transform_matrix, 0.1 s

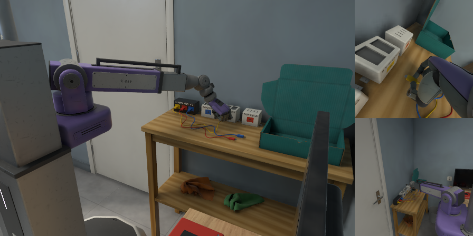R 588 -405 27, 21 8 -98, 0 -100 -8, 0, tips 18 35 104, 19 59 104, 7 32 70, -8 28 64, -17 31 57. Base. Camera -532 -838 531, 79 49 -38, 53 -85 -1
matrix: 0.979 -0.004 0.206 0.588 -0.020 -0.997 0.078 -0.405 0.205 -0.080 -0.975 0.027; gripper: 0.000; thumb: 0.018 0.035 0.104; index: 0.019 0.059 0.104; middle: 0.007 0.032 0.070; ring: -0.008 0.028 0.064; little: -0.017 0.031 0.057
base: 0.000 0.000 0.000

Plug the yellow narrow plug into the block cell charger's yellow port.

matrix: 0.978 -0.011 0.206 0.602 -0.027 -0.997 0.076 -0.409 0.204 -0.080 -0.976 0.026; thumb: 0.017 0.040 0.100; index: 0.020 0.052 0.100; middle: 0.007 0.032 0.071; ring: -0.008 0.028 0.063
